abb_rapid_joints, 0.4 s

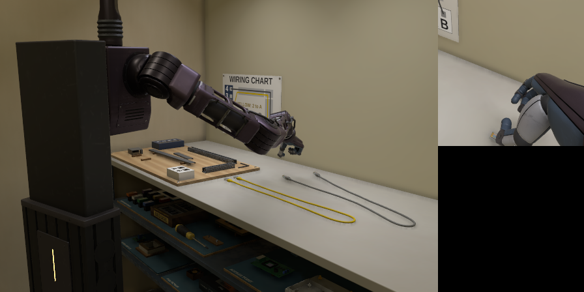R joints 47 36 -45 73 38 -48 55, 661 -213 938, 22 36 -90, 93 -35 9, 15, tips 14 20 90, 14 59 91, 5 36 62, -8 34 56, -18 33 50. Torso joints 736. Base. Camera -735 -927 1287, 79 58 -20, 59 -81 0
MoveAbsJ [47.2,36.2,-44.7,72.9,37.7,-47.9,55.4], vmax, fine, tool0;
g_MoveTo 15.2;
Set_thumb [14.0,19.7,90.5];
Set_index [14.2,58.9,91.3];
Set_middle [4.8,36.1,62.4];
Set_ring [-8.1,33.8,55.5];
Set_little [-18.2,33.4,50.0];
Set_torso [736.5];
Set_base [0.0,0.0,0.0];

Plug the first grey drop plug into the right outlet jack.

MoveAbsJ [37.6,31.1,-27.0,72.6,34.1,-53.6,45.5], vmax, fine, tool0;
g_MoveTo 15.5;
Set_thumb [14.0,19.6,90.4];
Set_middle [5.2,36.4,61.8];
Set_ring [-8.1,33.9,55.7];
Set_little [-18.1,33.4,50.1];
Set_base [0.0,-0.1,0.0];
